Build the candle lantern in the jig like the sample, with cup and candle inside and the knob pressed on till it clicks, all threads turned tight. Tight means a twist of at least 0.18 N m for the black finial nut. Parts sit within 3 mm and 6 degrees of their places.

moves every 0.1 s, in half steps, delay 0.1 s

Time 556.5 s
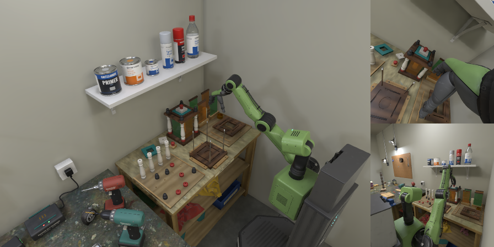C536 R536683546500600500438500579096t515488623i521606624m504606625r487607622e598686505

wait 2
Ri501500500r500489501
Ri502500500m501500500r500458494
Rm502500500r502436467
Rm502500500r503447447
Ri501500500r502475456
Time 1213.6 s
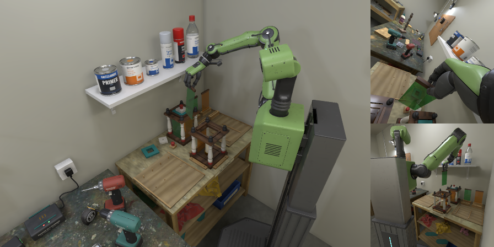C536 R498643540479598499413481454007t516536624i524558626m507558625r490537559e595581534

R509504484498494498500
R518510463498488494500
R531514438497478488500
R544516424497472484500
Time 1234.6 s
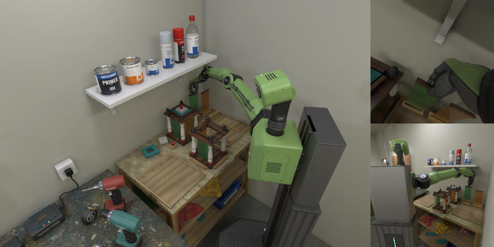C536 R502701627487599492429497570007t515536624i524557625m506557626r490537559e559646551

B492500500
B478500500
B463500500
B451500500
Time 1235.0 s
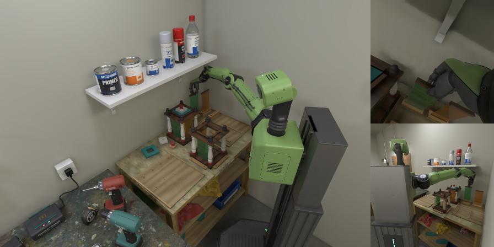C536 R506701626488599492428497570007t515536624i524557625m506557626r490537559e567646549

B443500500
B441500500
B444500500
B452500500
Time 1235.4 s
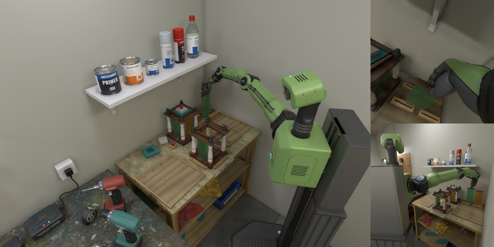C536 R528701621487599492429497570007t515536624i524557625m506557626r490537559e584646545

B464500500
B480500500
hold
hold
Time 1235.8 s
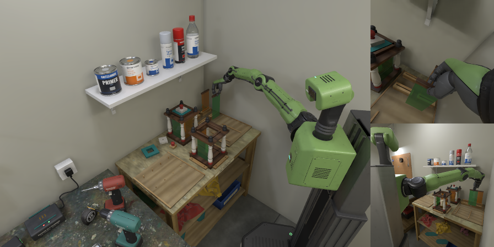C536 R544700618487599492429496570007t515536624i524557625m506557626r490537559e600646542

hold
hold
hold
hold
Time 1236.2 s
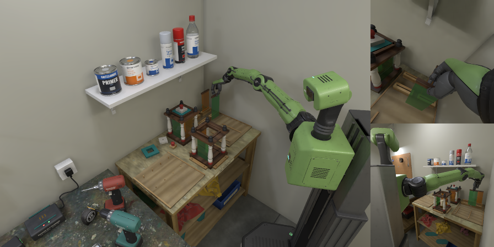C536 R543701618487599492429497570007t515536624i524557625m506557626r490537559e600646542

hold
hold
R500490500e500490500
R502472498e500474500
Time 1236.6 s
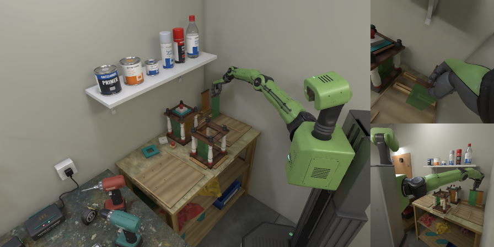C536 R543701618487599492429497570007t515536624i524557625m506557626r490537559e600646542

R500456498e500460500
R500450498e500456500
R500454498e500456500
R500464500e502460500
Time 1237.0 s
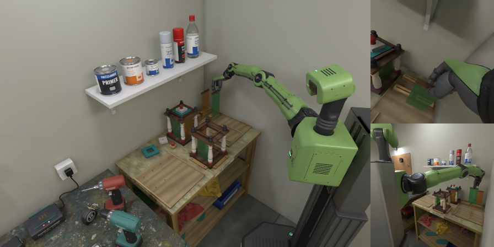C536 R543693618487599492428497570007t515536624i524557625m506557626r490537559e600639542

hold
hold
R500500500
hold
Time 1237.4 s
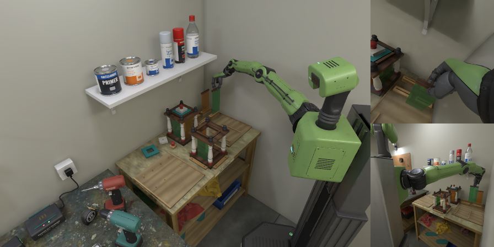C536 R543689618487599492429497570007t515536624i524557625m506557626r490537559e600633542

hold
R491492488500494500500
R483484477500486500500
R470474461500476500500
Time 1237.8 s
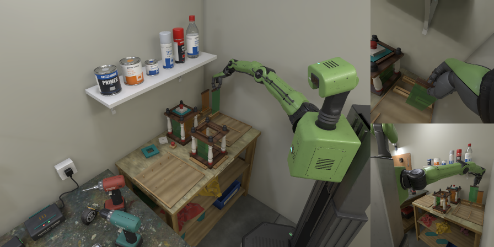C536 R542688617487599492428497569007t515536624i524557625m506557626r490537559e600633542

R465466450500468500500
R463460442500464500500
R467458440500464500500
R469458437500464500500
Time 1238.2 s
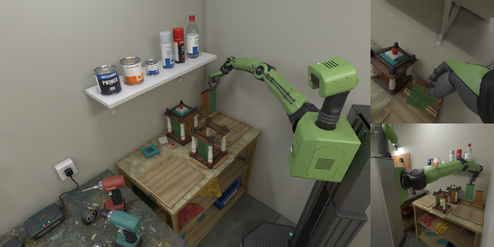C536 R535682608490599489415497552007t515536624i524557625m506557626r490537559e599628541

R473458437500464500500
R477458435500462500500
R483460433498462500500
R487460433498464500500
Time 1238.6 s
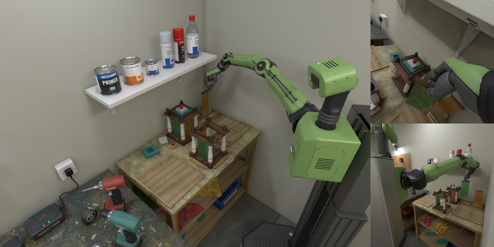C536 R529673595493599487404497527007t515536624i524557625m506557626r490537559e599621538

R489460432498464500500
R493462430498464500500
R496462428496464502500
R498460428498464502500
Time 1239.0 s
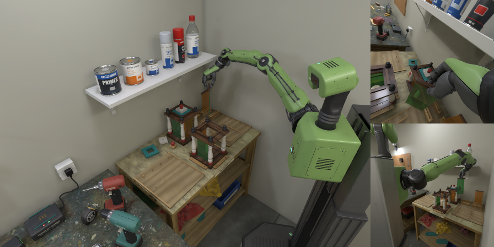C536 R527665581497599485400497501007t515536624i524557625m506557626r490537559e599615536

R502458428498464500500
R504458428498464500500
R508458425498464500500
R510462425498464500500
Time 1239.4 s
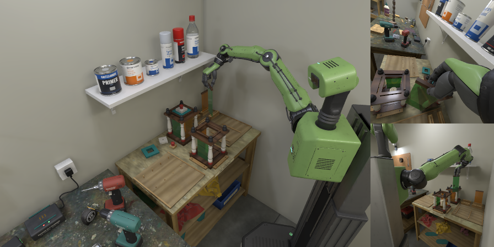C536 R527657566500599484403496475007t515536624i524557625m506557626r490537559e601608533

R514464425498464500500
R516472425498462500500
R518482427498462500500
R519496431500464500500
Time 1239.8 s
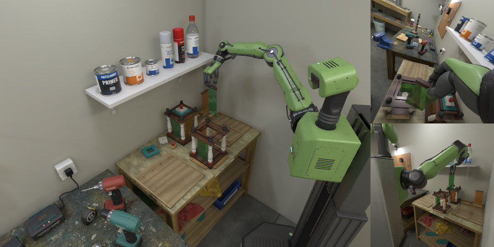C536 R529650550504599484414495450007t515536624i524557625m506557626r490537559e604601530

R517510437500466502500
R510520453500474504500
R505522472500482504500
R503514488500490504500
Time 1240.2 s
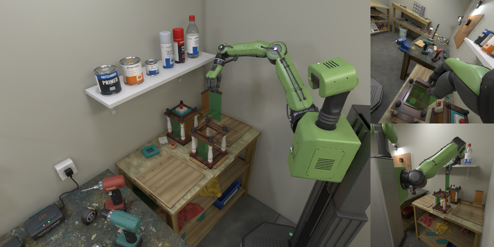C536 R532651537507599486428495431007t515536624i524557625m506557626r490537559e606598528

hold
R500500500
hold
hold
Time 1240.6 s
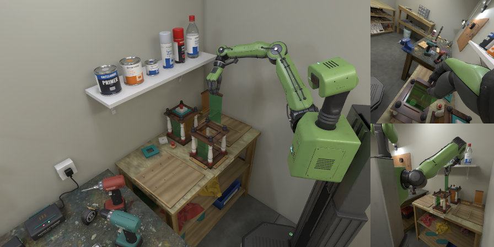C536 R532653536505599486431494428007t515536624i524557625m506557626r490537559e606598529

hold
hold
hold
hold
R500504500
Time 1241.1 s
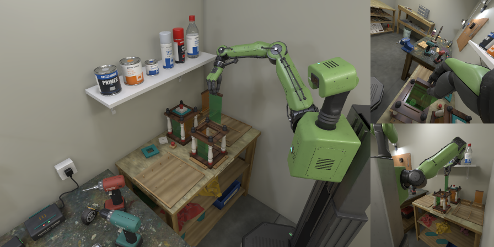C536 R532653536505599486431494428007t515536624i524557625m506557626r490537559e606598529

R500510500
R500512500500498498500
R500512498
hold
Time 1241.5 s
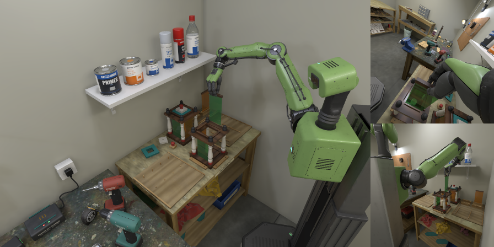C536 R533655536506599486432494427007t515536624i524557625m506557626r490537559e606599529

hold
R500498500
hold
hold
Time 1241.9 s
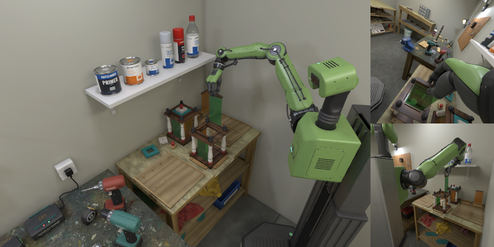C536 R532655536506599486432494427007t515536624i524557625m506557626r490537559e606599529

hold
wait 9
R500500500500498502500
hold
hold
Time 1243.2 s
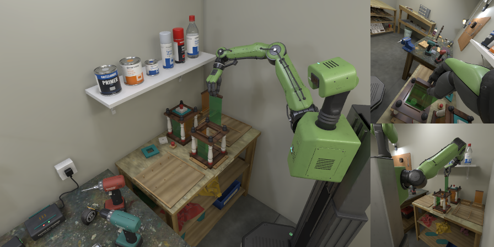C536 R532656536506599486432494427007t515536624i524557625m506557626r490537559e606599529

hold
hold
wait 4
R498504498
R498518498e498516500
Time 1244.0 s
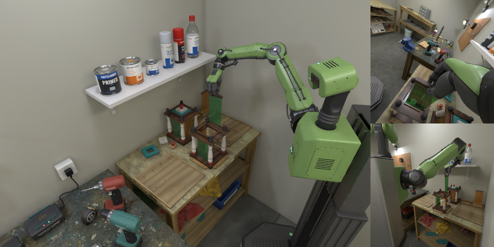C536 R532656536506599486432494427007t515536624i524557625m506557626r490537559e606599529

R500534500e498532500
R500540500500500500500e500542500
R500534500e500540498
R500520498e500526498
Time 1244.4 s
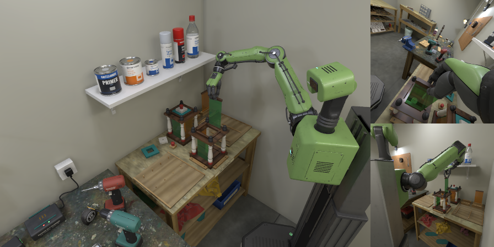C536 R532662536506599487432494427007t515536624i524557625m506557626r490537559e605605529

hold
hold
R498510502
hold
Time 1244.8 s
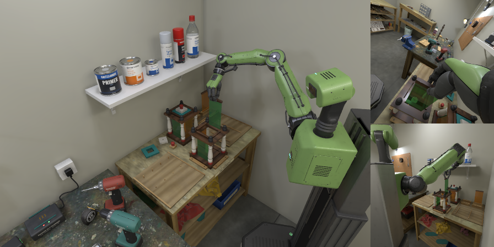C536 R532663536505599487432494427006t515536624i524557625m506557625r490537559e606608529

hold
R500504498
R500496498e498490502
R498490500e498484502
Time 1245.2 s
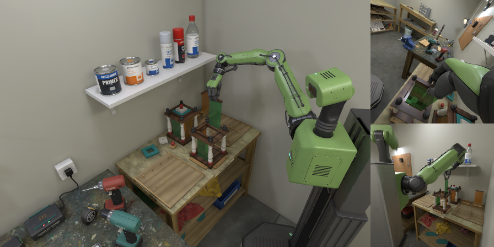C536 R532663536505599487432494427007t515536624i524557625m506557626r490537559e606608529

R498490500
hold
hold
hold
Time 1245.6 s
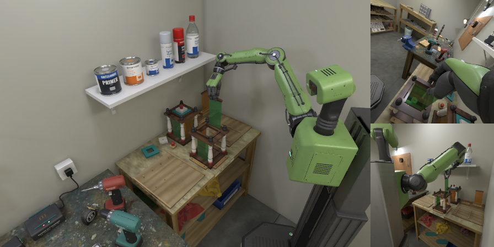C536 R532662536505599487432494427007t515536624i524557625m506557626r490537559e606605529

R500500500
hold
R502500498500500498500
hold
hold
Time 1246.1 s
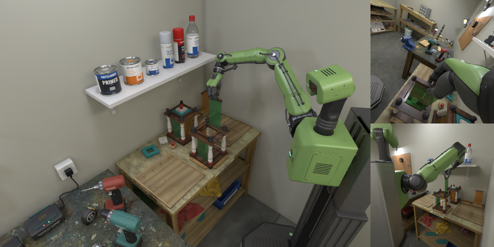C536 R532662536506599487432494427007t515536624i524557625m506557626r490537559e605605529

hold
hold
hold
hold
hold
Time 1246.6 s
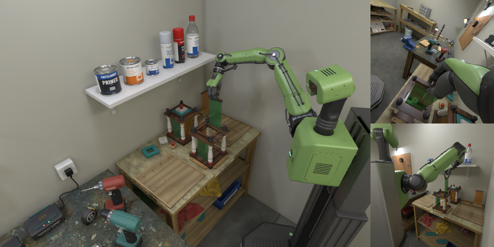C536 R532662536506599487432494427007t515536624i524557625m506557626r490537559e605605529

R500500500498502500500
R500502500
hold
hold
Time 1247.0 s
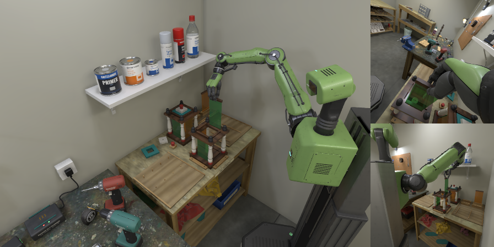C536 R532662536506599486431494427007t515536624i524557625m506557626r490537559e606606529

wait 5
R500498498
R500498498500498502500
hold
hold
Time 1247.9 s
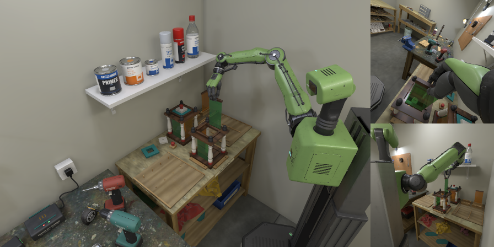C536 R532662536505599486432493427007t515536624i524557625m506557626r490537559e606606529

hold
hold
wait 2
R498498500
R498498500502500498500e496496498
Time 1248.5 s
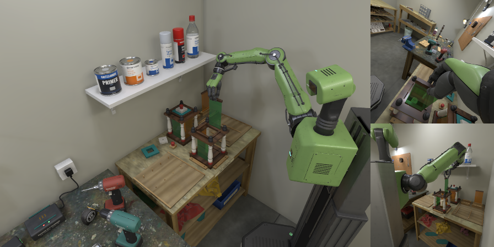C536 R532662536505599486432493427007t515536624i524557625m506557626r490537559e606606529

hold
hold
hold
hold
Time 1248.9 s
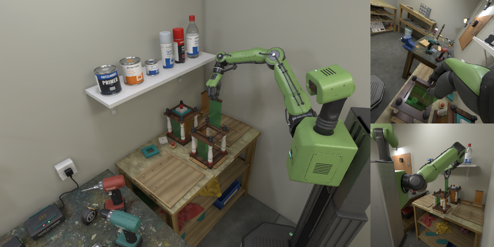C536 R532662536506599487432495427007t515536624i524557625m506557626r490537559e605605529

hold
R500500500
hold
hold
hold
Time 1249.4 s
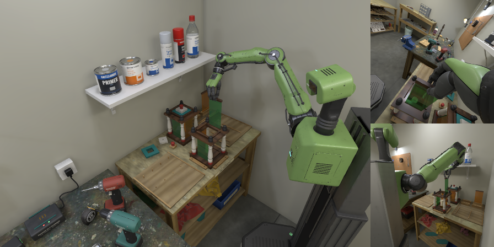C536 R532662536506599487432495427007t515536624i524557625m506557626r490537559e605605529

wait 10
R502498500500500502500
hold
hold
hold
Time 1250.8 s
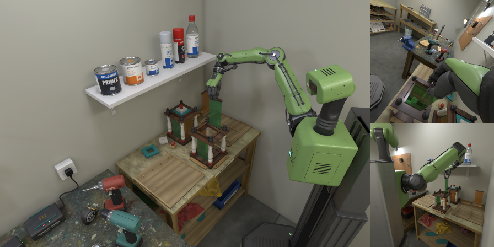C536 R532662536506599487432494427007t515536624i524557625m506557626r490537559e606605529

hold
hold
hold
hold
R500500498500500500500
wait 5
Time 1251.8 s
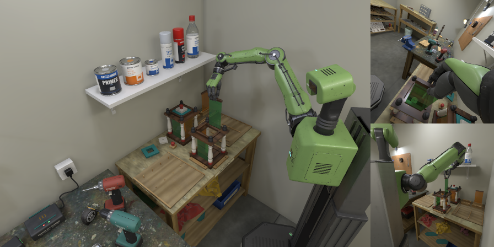C536 R532662536506599487432494427007t515536624i524557625m506557626r490537559e606605529

hold
hold
R502500500
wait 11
R502498500
hold
hold
hold
hold
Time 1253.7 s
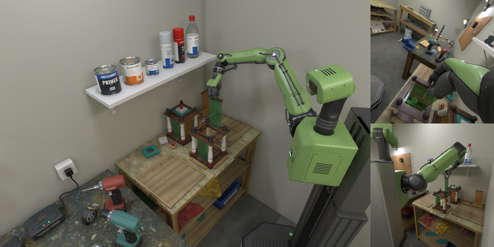C536 R533662536506599486432494427007t515536624i524557625m506557626r490537559e606606529

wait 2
R500502500
R500508500e500510500
R500512500e500514500
R500508500
R500504500
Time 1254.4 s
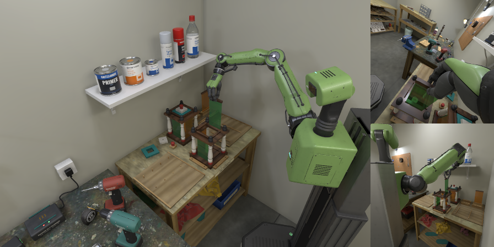C536 R533663536505599486432494427007t515536624i524557625m506557626r490537559e606607529

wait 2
R500502500
R500496500e500494500
R500492500e500490500
R500492500e500488500
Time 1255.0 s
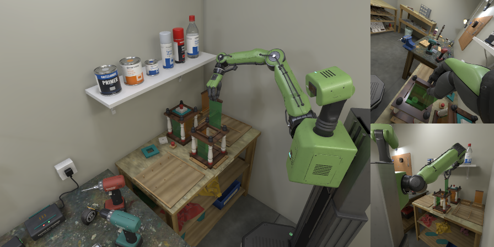C536 R533663536506599486432494427007t515536624i524557625m506557626r490537559e606607529

R500496498500500500500
hold
hold
hold
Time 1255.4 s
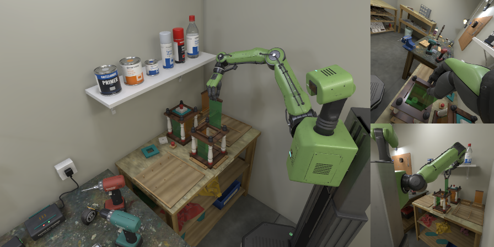C536 R533662536506599486432494427007t515536624i524557625m506557626r490537559e606606529

hold
R500498498
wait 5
R500502498
R500508498e500508500
R500512500e500514500
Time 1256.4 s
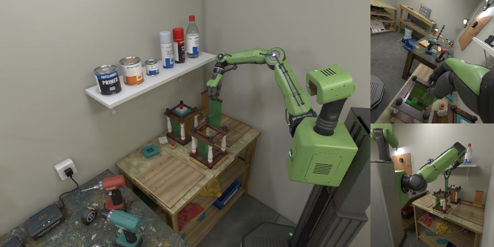C536 R532663536506599486432494427007t515536624i524557625m506557626r490537559e606606529

R500508500
R500506500
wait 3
R500500500
R500494500e500492500
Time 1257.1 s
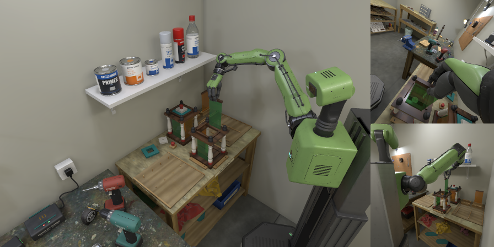C536 R533663536505599486432494427007t515536624i524557625m506557626r490537559e606607529

R498492500e498488500
hold
hold
hold
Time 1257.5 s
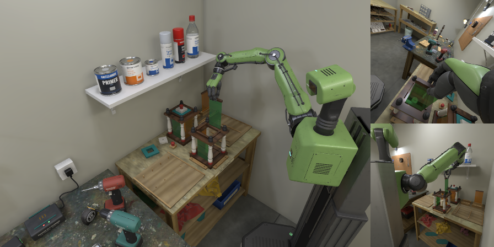C536 R532662536506599486432494427007t515536624i524557625m506557626r490537559e606606529

hold
hold
R502498500
hold
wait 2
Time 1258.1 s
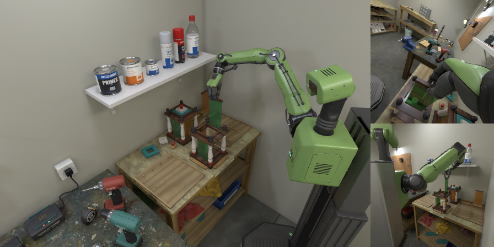C536 R533662536506599486432493427007t515536624i524557625m506557626r490537559e606606529

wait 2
R500502498
R500508498e500508500
R500512498e500514500
R500508500
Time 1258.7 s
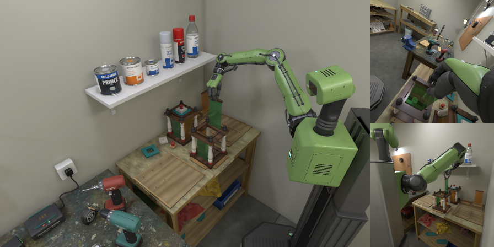C536 R533663536506599486432493427006t515536624i524557625m506557626r490537559e606606529

hold
hold
hold
hold
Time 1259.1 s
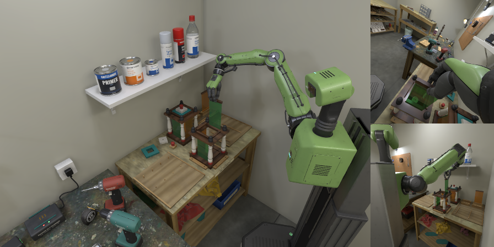C536 R533664536506599486432494427007t515536624i524557625m506557626r490537559e606608529

R502500498
R500510500e500510500
R500524500e500526500
R500538500e500540500
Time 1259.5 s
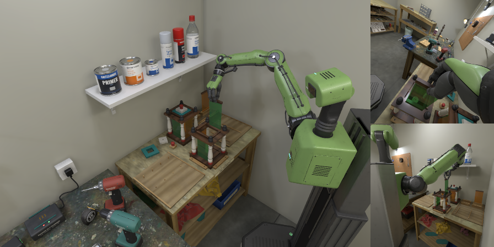C536 R533666536506599486432494427007t515536624i524557625m506557626r490537559e606608529

R500548498e500546500
R500556498e500550502
R502554500e500550502
R502550500e500548502
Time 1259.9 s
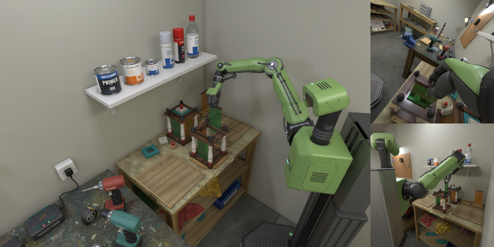C536 R532677536506599486432493427007t515536624i524557625m506557626r490537559e606618530

R502544500e500546500
R500544498e500544500
R500544498e500544500
R500544498e500544500
